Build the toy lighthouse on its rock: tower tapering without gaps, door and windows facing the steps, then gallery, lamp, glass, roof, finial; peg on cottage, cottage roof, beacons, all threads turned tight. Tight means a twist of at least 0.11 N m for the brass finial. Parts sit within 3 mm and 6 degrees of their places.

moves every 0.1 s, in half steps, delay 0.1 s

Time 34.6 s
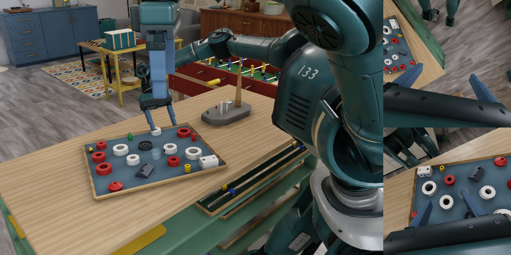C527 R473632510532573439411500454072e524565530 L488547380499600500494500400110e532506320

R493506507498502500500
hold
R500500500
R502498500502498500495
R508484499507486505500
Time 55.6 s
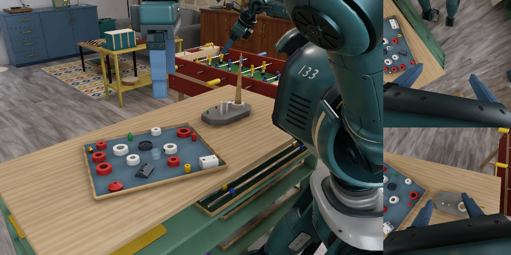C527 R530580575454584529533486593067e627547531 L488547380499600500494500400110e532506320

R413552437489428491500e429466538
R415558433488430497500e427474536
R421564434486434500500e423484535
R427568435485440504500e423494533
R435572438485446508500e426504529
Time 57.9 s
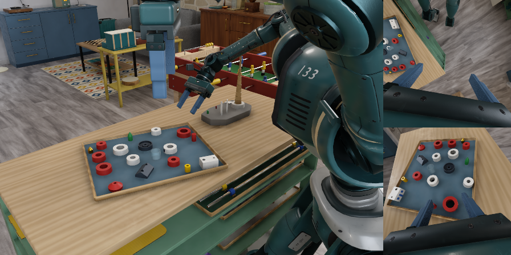C527 R491629540448571452432500573067e582551550 L488547380499600500494500400110e532506320

R500498500
hold
hold
R496522498500500500503
R493544493
R491564489
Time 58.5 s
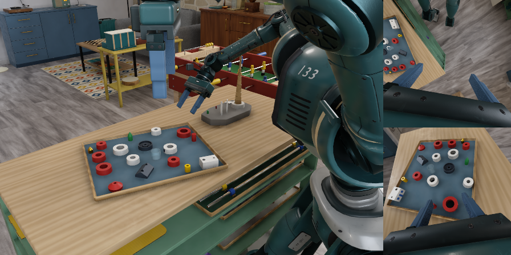C527 R491630540448571452432500573070e582551550 L488547380499600500494500400110e532506320

R491568489
R493570491
R493564493
R497554496
R498542498
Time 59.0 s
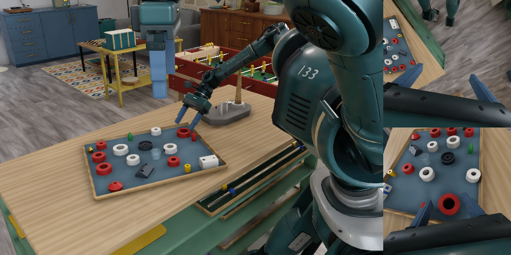C527 R489647537448571451431500573070e577564551 L488547380499600500494500400110e532506320

R500524502
R500508500
hold
R500498500500500500460
R500498500500500500460
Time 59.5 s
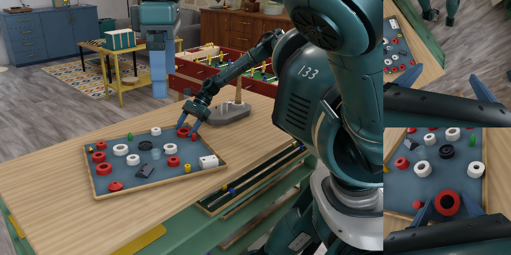C527 R489652537448571452432500573070e576568550 L488547380499600500494500400110e532506320

R500500500500500500460
R500500500500500500460
R500500500500500500490
R500500500500500500490
R500500500500500500490
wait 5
R500468500
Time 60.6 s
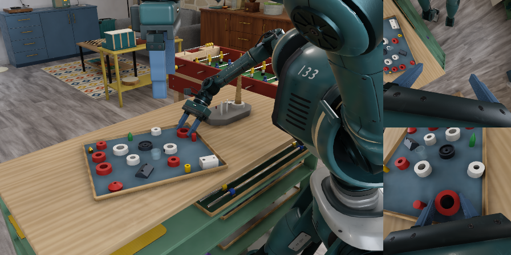C527 R489652537448571452432500573055e576568550 L488547380499600500494500400110e532506320

R500432500
R500402502
R504392502
R516390514500504500500
R531396528498510500500
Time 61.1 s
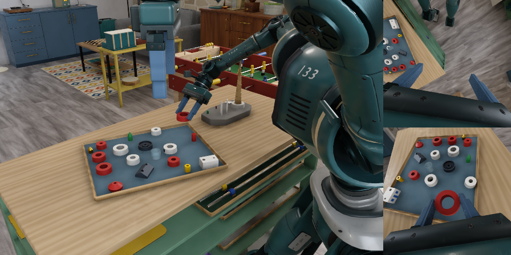C527 R489632538448571452432499573055e580555550 L488547380499600500494500400110e532506320

R549412544498516500500
R560422558500518500500
R565428564500520500500
R567430564500520500500
R567432562500520500500
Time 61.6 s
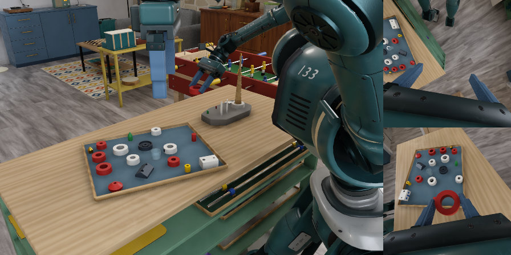C527 R503610551441571461444500583055e592534544 L488547380499600500494500400110e532506320

R567430562500520500500
R567430564498520500500
R567430564498522500500
R567432564500522500500
R571436567500522498500
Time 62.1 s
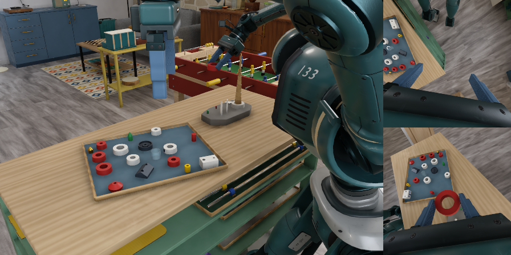C527 R521591568435570472461500592055e605523535 L488547380499600500494500400110e532506320

R574448571500522498500
R579464576500522500500
R583482579500522500500
R583494577500520500500
R569502565500516500500
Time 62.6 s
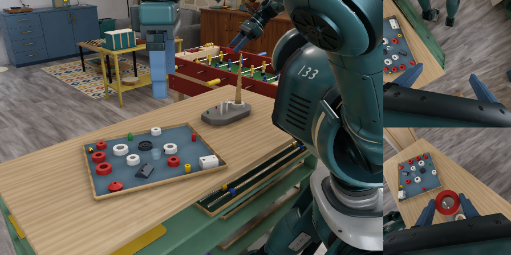C527 R541581587431571485480500598055e612521530 L488547380499600500494500400110e532506320

R551506548500512500500e499510506
R527504525502508498500e498502504
R509502509e498498500
hold
hold
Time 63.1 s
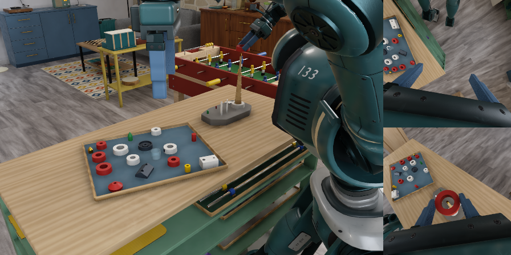C527 R550582595430571491487500599055e613524531 L488547380499600500494500400110e532506320

R492502497
R487508492
R489532493
R496562498
R500588500
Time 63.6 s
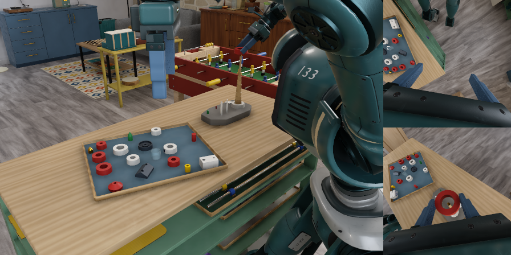C527 R548586594430571491487500599055e612524531 L488547380499600500494500400110e532506320

R502600500
R502604500500500500500
R502604500
R500606500
R500606500
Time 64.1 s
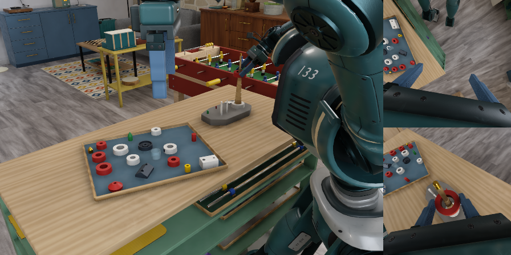C527 R549612594430571491487500599055e613536537 L488547380499600500494500400110e532506320

R502602500
R502596500
R502578500e475542521
R500560500
R502544500
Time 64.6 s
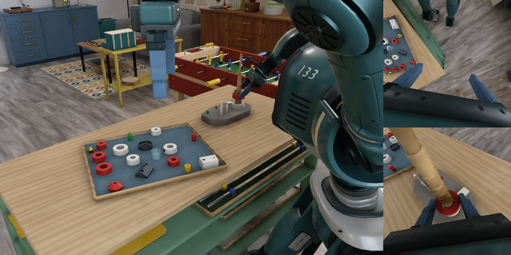C527 R549636595430571491487500599055e608550543 L488547380499600500494500400110e532506320

R500536498
R502522498
hold
R502506500498500498500
hold
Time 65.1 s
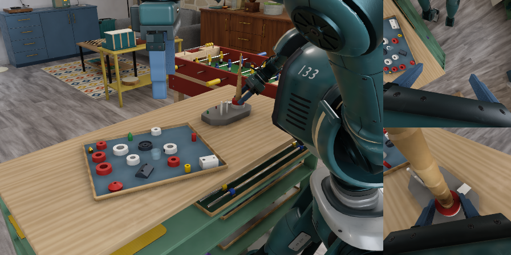C527 R548642594429570492487499599055e606554545 L488547380499600500494500400110e532506320

hold
R502506500500500498514
hold
R500502500
hold
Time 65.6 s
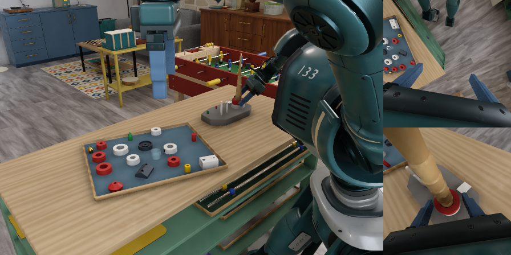C527 R549643595430571491488500599069e605554545 L488547380499600500494500400110e532506320

R504494500
R524476503
R544456501
R558440485500500500497
R555438460
